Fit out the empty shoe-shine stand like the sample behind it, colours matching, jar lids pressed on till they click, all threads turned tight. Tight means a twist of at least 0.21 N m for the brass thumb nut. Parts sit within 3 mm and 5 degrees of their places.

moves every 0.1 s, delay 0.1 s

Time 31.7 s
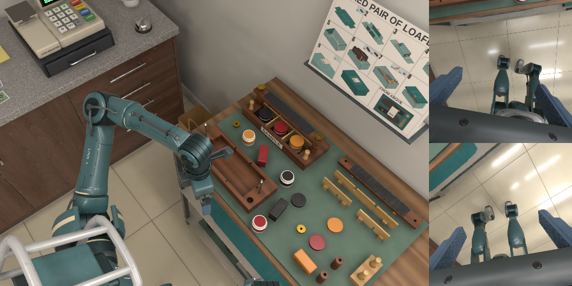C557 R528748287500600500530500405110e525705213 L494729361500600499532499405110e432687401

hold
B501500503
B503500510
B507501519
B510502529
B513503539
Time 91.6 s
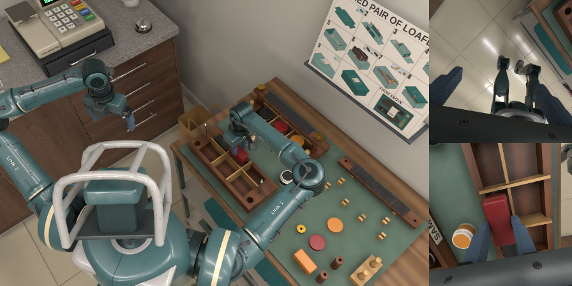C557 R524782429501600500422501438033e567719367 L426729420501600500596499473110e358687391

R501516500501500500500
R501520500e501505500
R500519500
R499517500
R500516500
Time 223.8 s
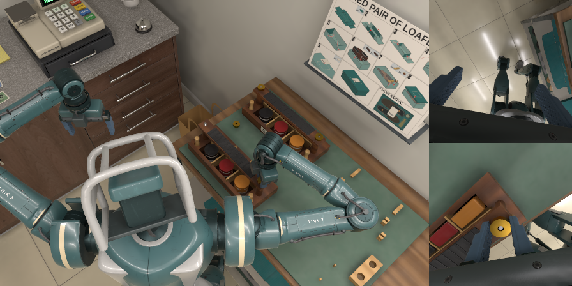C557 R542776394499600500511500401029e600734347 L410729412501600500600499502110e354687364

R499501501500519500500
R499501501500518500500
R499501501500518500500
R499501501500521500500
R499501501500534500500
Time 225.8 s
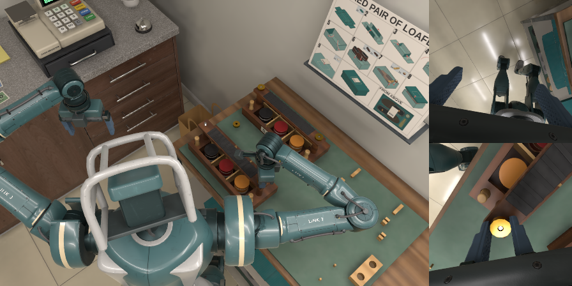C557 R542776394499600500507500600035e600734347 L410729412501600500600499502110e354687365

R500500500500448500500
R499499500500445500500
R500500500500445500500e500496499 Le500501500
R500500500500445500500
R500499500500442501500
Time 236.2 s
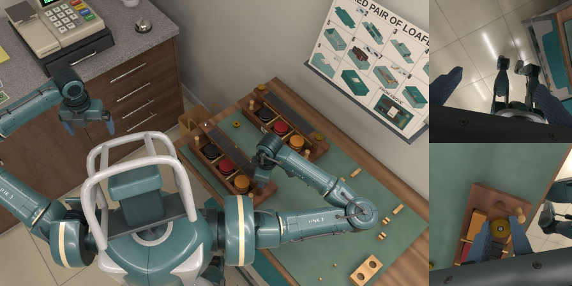C557 R542776393499600500469499405027e600734347 L410729412501600500600499502110e353687365

R500500500500511500500
R500500500500514500500
R500500500500514500500
R500500500500514500500
R500500500500515500500
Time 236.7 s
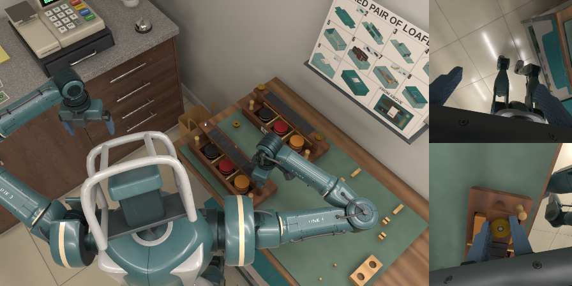C557 R542776393499600500450499414027e600734347 L410729412501600500600499502110e353687365

R500500500500515500500
R500500500500514500500
R500500500500510500500
R500500500500507500500
R500500500500500500500
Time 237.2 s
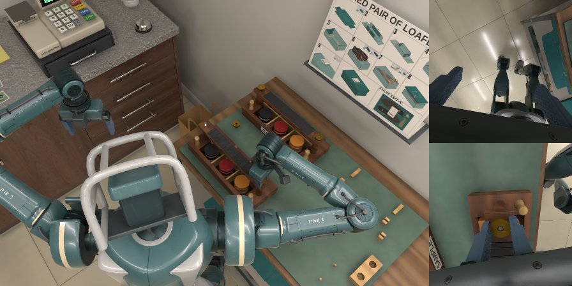C557 R542776393499600500433499426027e600734347 L410729412501600500600499502110e353687365

hold
hold
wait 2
R500500500500499500517
hold
R500500500500499500500
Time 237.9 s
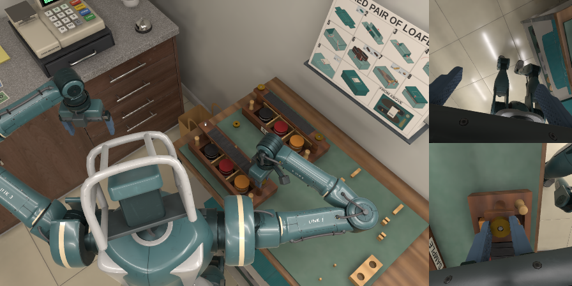C557 R542776393499600500433499426031e600734347 L410729412501600500600499502110e353687365

hold
R500499500
R500487500
R499472501500499500504
R497470510500494500500
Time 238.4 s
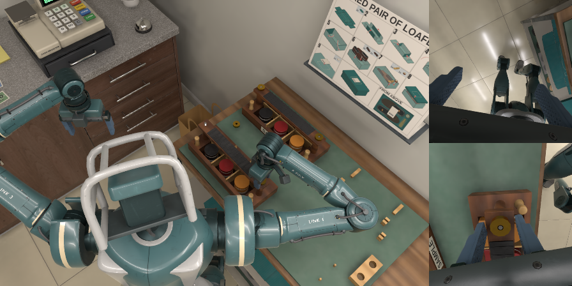C557 R542774393499600500433499426044e600734348 L410729412501600500600499502110e353687365

R495478521500488500500
R494489529500485500500
R493498532500483500500e490504531
R493503532500482500500e490499527
R494503532500482500500e490495524
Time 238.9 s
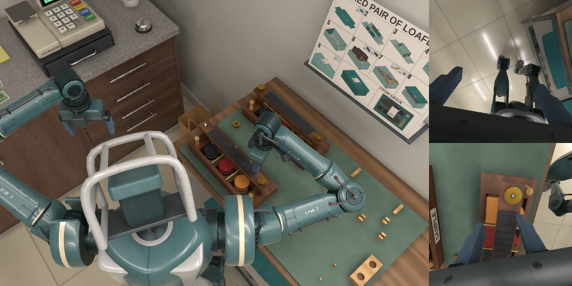C557 R539764405499600500451499413048e596738364 L410729412501600500600499502110e353687365

R494503533500482500500e490495523
R493504533501482500500e490491521
R493507532501482499500e489494521
R493508532501482500500e487500521
R493512532501482500500
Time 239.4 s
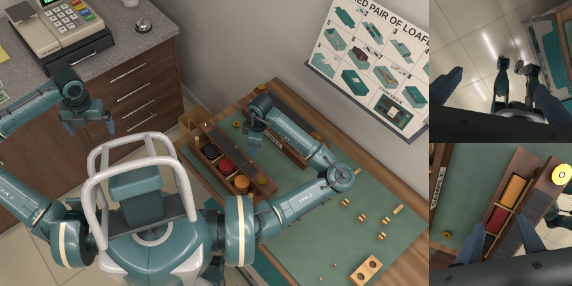C557 R535767423500600499484499401048e590735376 L410729412501600500600499502110e354688365

R493514532501483500500
R493516532500483500500
R494517533500482500500
R494518533501482500500
R493520532501482500500
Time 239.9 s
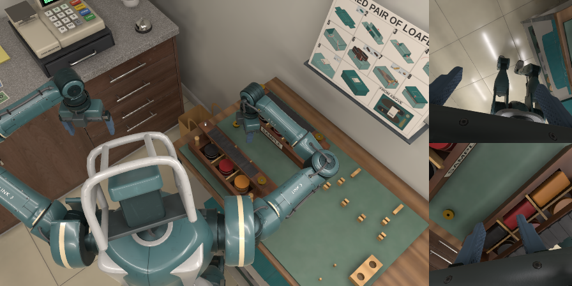C557 R531774441500600499518499402048e581738388 L410729412501600500600499502110e354687365

R493521532500482500500
R493521532500482500500
R493520532501482500500
R493520532501482500500
R493521532501482500500
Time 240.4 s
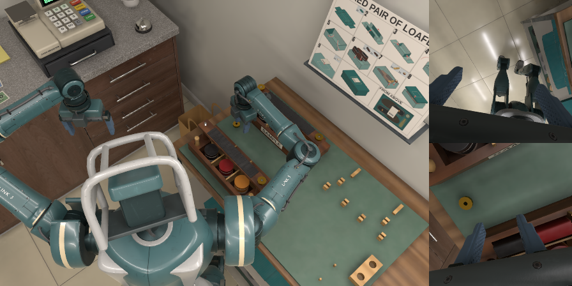C557 R527787461500600499553500415048e567742400 L410729412501600500600499502110e354687365

R493521532501482500500
R494518528500484500500
R495515523500487500500
R497509514501493500500
hold
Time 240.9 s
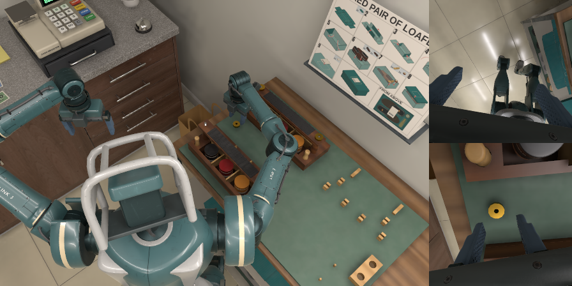C557 R524796475500600499574500433048e555743407 L410729412501600500600499502110e354687365

hold
hold
R501512501
R502523501
R502525500
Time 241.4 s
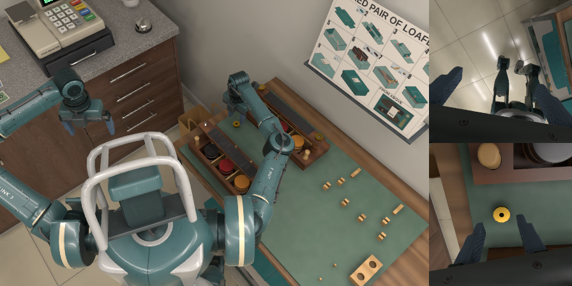C557 R524799476500600500575500434048e553744407 L410729412501600500600499502110e354687365

R501520500
R500512500
hold
hold
R500500500500500500460
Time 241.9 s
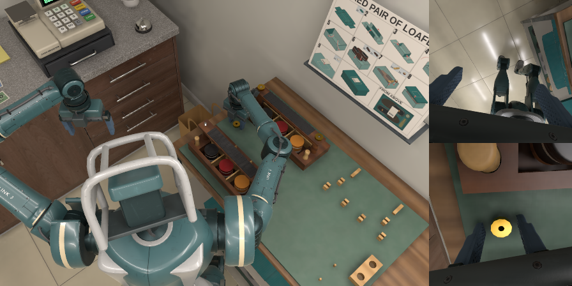C557 R524808476500600500575500434048e552748407 L410729412501600500600499502110e354687365

R500500500500500500460
R500500500500500500460
R500500500500500500465
hold
hold
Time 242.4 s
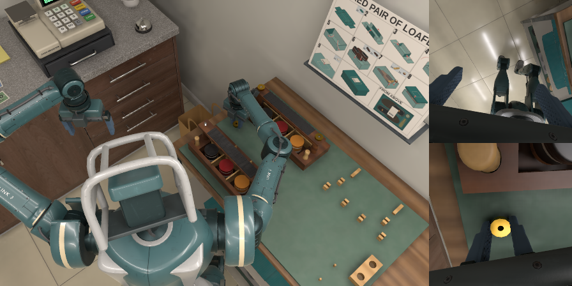C557 R524808476500600500575500434027e552748407 L410729412501600500600499502110e354687365

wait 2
R496486498500498500500
R491471495499494500500
R484463491497489500500
R479464488496485500500
R477464488495483501500
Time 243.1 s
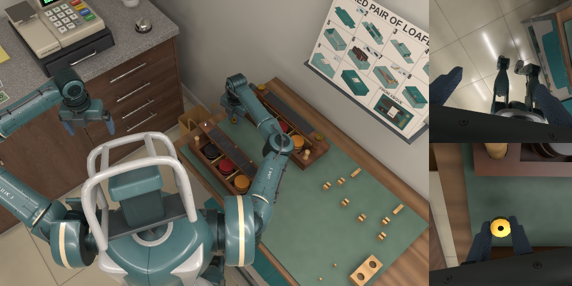C557 R519795473500600497583498444027e552742408 L410729412501600500600499502110e354687365

R477464487495483501500
R477465487495483501500
R477466487496483501500
R477468487496483502500e489479504 Le500499500
R476471487495483502500e488476502
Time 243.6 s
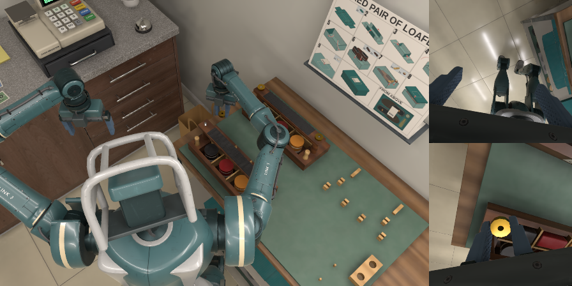C557 R508778467501600490595496470027e548735410 L410729412501600500600499502110e354687365

R477478487495484502500e487478503
R478487488496484503500e488483503
R482495490496486503500e491489501
R486501492497490502500
R492501496499494501500
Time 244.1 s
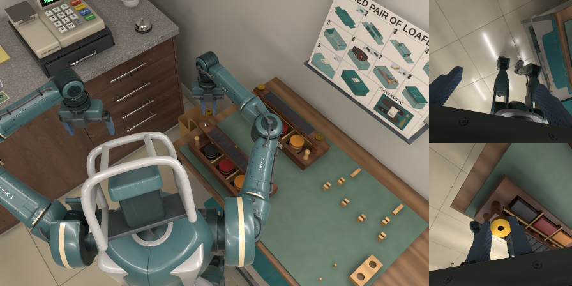C557 R495768460501598482600500503027e541725411 L410729412501600500600499502110e354687365

hold
hold
R500500500
R500501499
R499506493500501500500
R498512488
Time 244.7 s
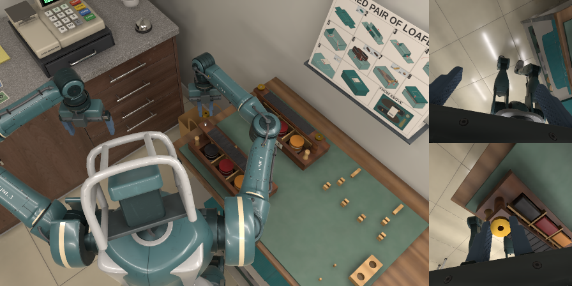C557 R494769458501598481600500506027e541725411 L410729412501600500600499502110e354687365

R499511490
R500507495
R500503496
R500503496
R500503495501500500500
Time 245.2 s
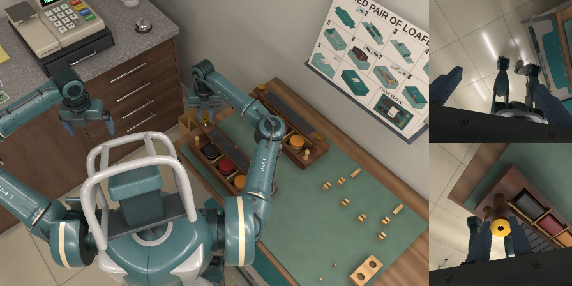C557 R494773454501598482600500505027e545727411 L410729412501600500600499502110e354687365

R500503495504500501500
R500503498508500501500
R500502499511500500500
R500502500510500500500
R500502501507500501500
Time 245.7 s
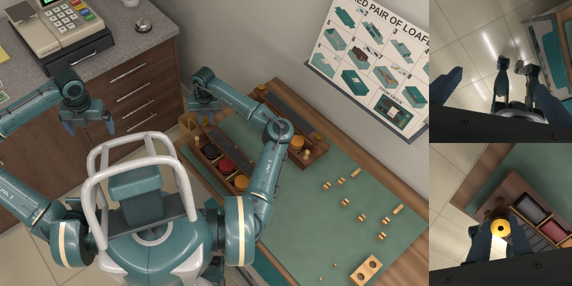C557 R494774453500600497600500506027e552727408 L410729412501600500600499502110e354687365

hold
R500500500501500500500
hold
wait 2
R500500501500523500500
R500500501500546500500
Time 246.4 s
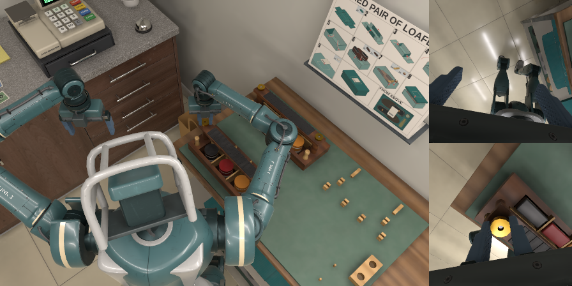C557 R494775453499600500600501501027e553728408 L410729412501600500600499502110e354687365

R500501501500554500500
R499501501500554500500
R499501501500554500500
R499502501500555500500
R499502501500555500500e498496501
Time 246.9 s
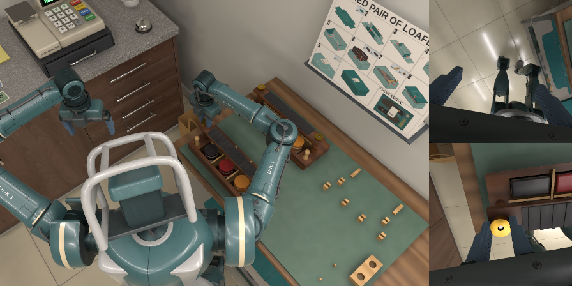C557 R494775453499600500554500416027e554728408 L411729412501600500600499502110e354687365

R499503502500555500500
R499503502500555500500
R499503502500554500500
R498503502500554500500
R498503502500555500500
